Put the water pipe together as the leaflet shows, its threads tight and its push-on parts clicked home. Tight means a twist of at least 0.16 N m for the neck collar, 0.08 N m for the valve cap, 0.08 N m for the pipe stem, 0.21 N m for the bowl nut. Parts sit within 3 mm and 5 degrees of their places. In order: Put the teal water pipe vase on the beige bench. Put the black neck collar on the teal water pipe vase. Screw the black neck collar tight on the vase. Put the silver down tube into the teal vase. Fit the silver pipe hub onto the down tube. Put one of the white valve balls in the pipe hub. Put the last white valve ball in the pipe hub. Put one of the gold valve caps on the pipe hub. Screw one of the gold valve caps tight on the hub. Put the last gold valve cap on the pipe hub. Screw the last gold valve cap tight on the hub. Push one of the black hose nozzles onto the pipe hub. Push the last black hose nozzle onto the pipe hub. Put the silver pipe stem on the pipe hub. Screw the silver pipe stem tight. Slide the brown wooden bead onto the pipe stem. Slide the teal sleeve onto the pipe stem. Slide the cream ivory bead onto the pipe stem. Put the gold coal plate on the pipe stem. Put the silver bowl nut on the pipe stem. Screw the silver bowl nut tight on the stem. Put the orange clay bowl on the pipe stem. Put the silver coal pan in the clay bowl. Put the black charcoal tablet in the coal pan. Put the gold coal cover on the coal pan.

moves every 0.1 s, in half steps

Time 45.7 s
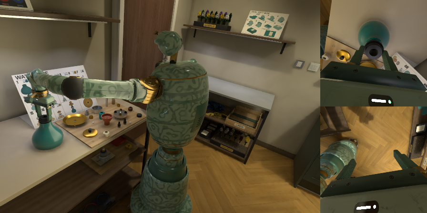C527 R584644643500600500554500584110e516599620 L368645460500600500404500528047e429580421

L500498500500500500460
L502498500500500500490
L502498500500504500490
L502500500500518500490
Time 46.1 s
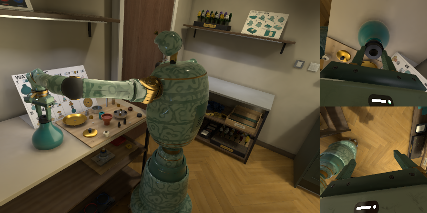C527 R584644643500600500554500584110e516599620 L368645460500600500405500531047e428580421

L502500500502540500500
L502500500500570500500
L502500500500592500500
L502500500500600500500
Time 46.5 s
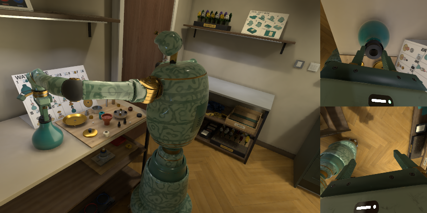C527 R584644643500600500554500584110e516599620 L368645460500600500436500577047e428582420

L502500500500602500500e501504498
L502500500502600500500
L502500500500602500500
L502500500500602500500
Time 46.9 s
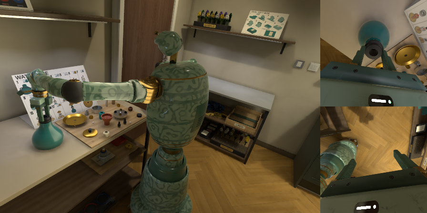C527 R584644643500600500554500584110e516599620 L368645460500600500509500600047e429583420

L502500500500602500500
L502500500500600500500
L502500500500600500500
L502500500500602500500e500502500
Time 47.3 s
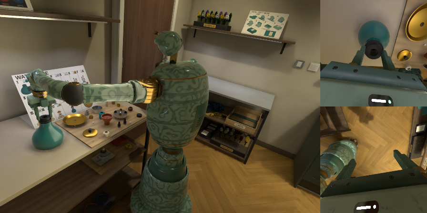C527 R584644643500600500554500584110e516599620 L368645460499600501576500565047e429586420

L500500500500602500500
L500500500500602500500
L500500500500602500500
L500500500500600500500
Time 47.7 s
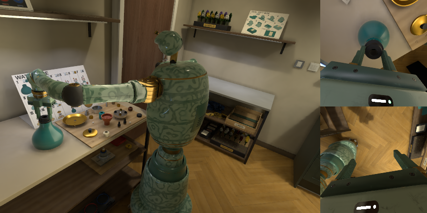C527 R584644643500600500554500584110e516599620 L368645460500600501600500493047e429587420

L500500500500602500500
L500500500500602500500
L500500500500602500500
L500500500500600500500e500500500
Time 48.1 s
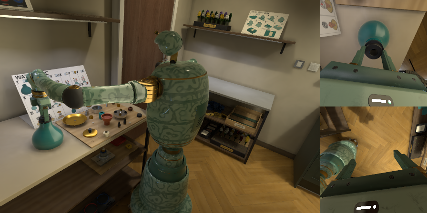C527 R584644643500600500554500584110e516599620 L368646460500600501566501425047e429589419

L500500500500602500500
L500500500498602500500
L500500500500602500500
L500500500500602500500
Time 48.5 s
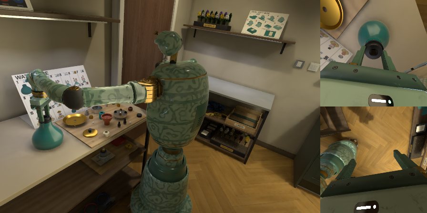C527 R584644643500600500554500584110e516599620 L368646460500600501494501400047e429590420

L500500500499602502500
L500498500500602502500
L500498500500588500500
L500498500498550500500
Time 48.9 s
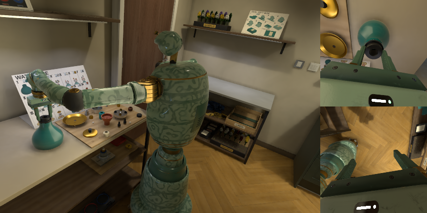C527 R584644643500600500554500584110e516599620 L368646460500600501432501427047e429593420

hold
hold
L500498500500500500521
hold
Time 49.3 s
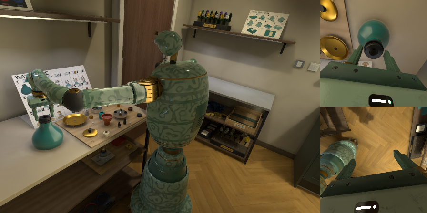C527 R584644643500600500554500584110e516599620 L368646460500600501430501428068e429593420

hold
hold
L501500498500498502500
L502500500500468502500e501488496
L500498500500426500500
